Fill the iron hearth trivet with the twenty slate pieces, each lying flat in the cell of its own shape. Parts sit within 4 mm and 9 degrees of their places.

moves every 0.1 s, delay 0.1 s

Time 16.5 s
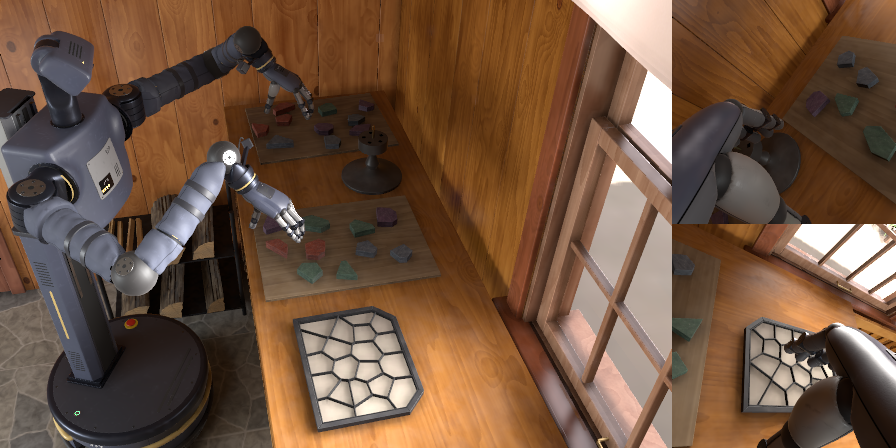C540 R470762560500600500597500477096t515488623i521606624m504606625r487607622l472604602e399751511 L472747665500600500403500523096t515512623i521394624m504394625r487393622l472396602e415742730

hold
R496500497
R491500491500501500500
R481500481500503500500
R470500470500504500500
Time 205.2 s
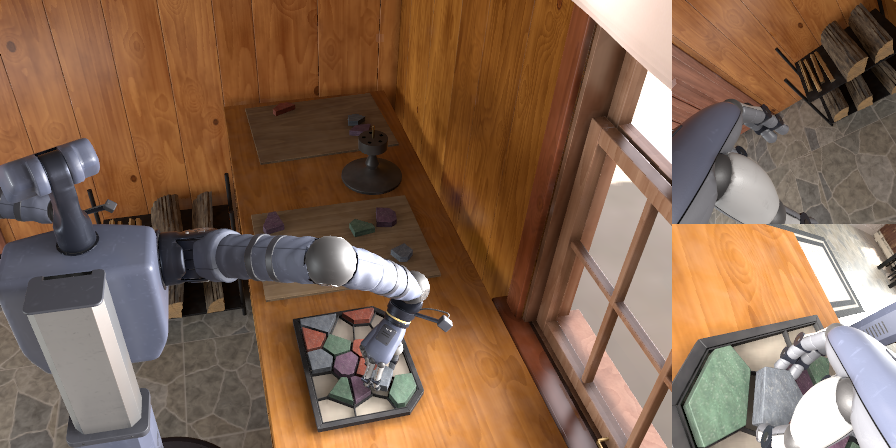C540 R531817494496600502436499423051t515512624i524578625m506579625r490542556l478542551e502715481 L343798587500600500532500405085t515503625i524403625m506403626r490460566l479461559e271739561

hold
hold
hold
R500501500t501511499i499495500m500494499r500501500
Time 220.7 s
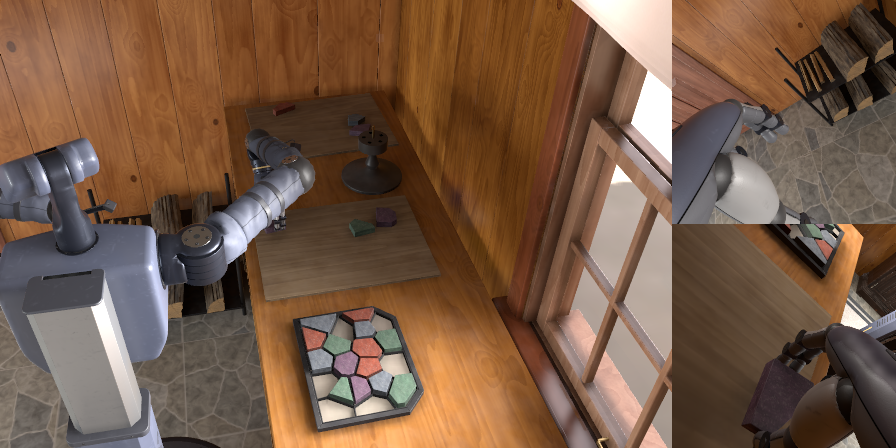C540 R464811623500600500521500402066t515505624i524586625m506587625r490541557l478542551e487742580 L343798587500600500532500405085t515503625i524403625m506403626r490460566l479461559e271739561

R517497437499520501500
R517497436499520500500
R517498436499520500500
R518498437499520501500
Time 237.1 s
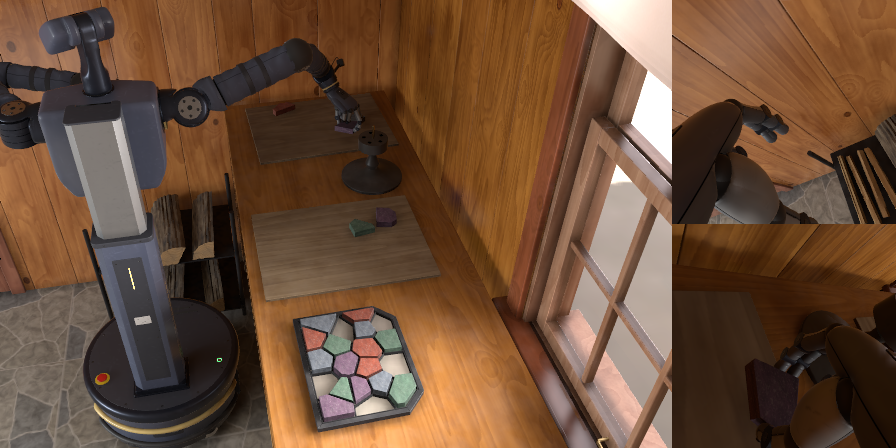C540 R511810747500600500579500439052t515512624i523577625m506580625r490541558l479541553e478717695 L312798736500600500534500406085t515503625i524403625m506403626r490460566l479461559e241739707

R463495449499521500500
R467496447499521500500
R470496445499521501500r499501499
R475497442499521501500
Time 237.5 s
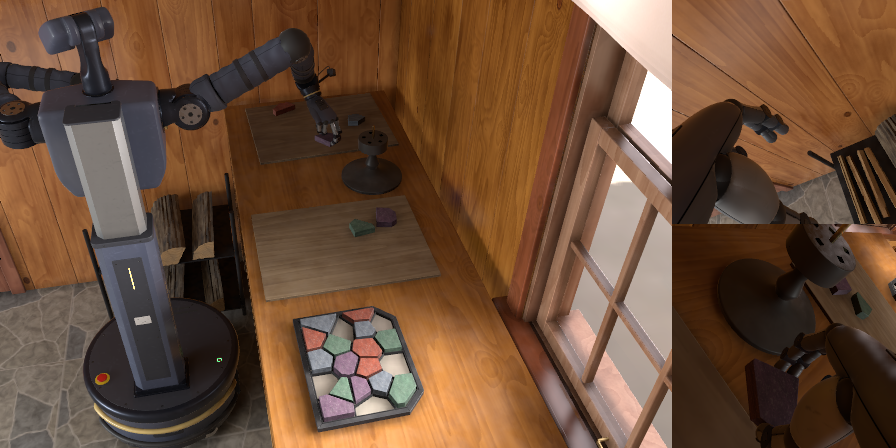C540 R496809725501600501557500418052t515512624i523577625m506580625r490541557l478541551e475705687 L312798736500600500534500406085t515503625i524403625m506403626r490460566l479461559e241739707

R481497440499521501500
R490497439499521500500
R498497438499521500500
R508498439500521500500
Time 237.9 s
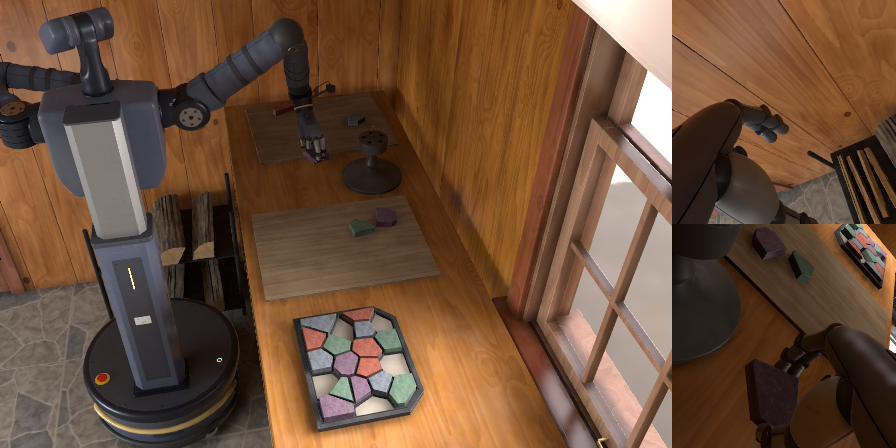C540 R489808699500600500529500404052t515512624i523577625m506580625r490542556l478541551e471695678 L312798735500600500534500406085t515503625i524403625m506403626r490460566l479461559e241739707

R517498441500521500500
R524498443499521501500
R526499445499521500500
R512499444500520500500
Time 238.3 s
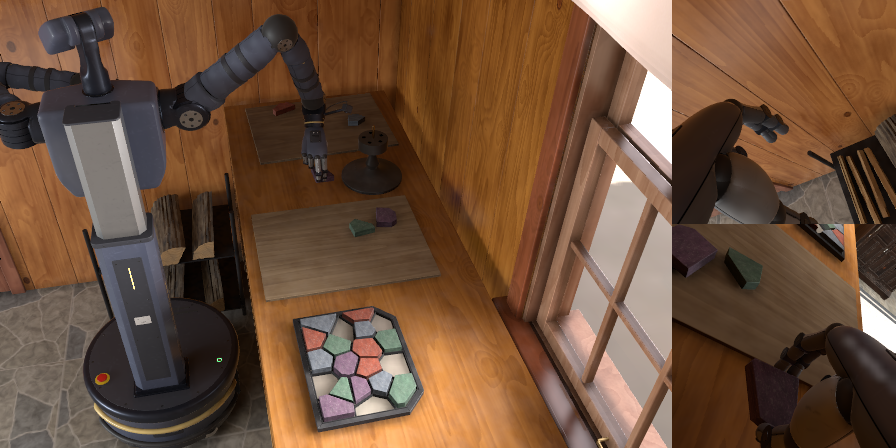C540 R497808674499600500497500400052t515512624i523577625m506580625r490542556l478541551e469692669 L312798735500600500534500406085t515503625i524403625m506403626r490460566l479461559e241739707

R494499441500520500500
R484500440499520499500
R482500441499520500500
R485500449499517500500
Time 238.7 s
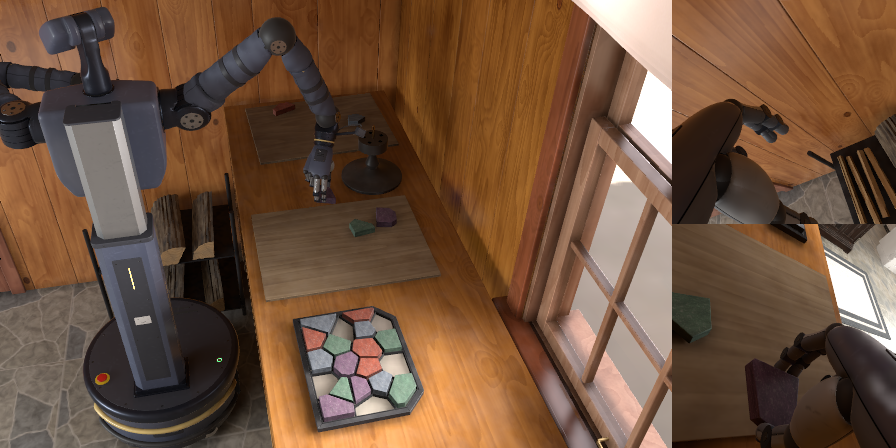C540 R494808648500600500467500406052t515512624i523577625m506580625r490542556l478541551e467690660 L312798735500600500534500406085t515503625i524403625m506403626r490460566l479461559e241739707

R488502459499514500500
R492502472499510500500
R495501484500506500500
R498500493t499514499i500493500r500501499
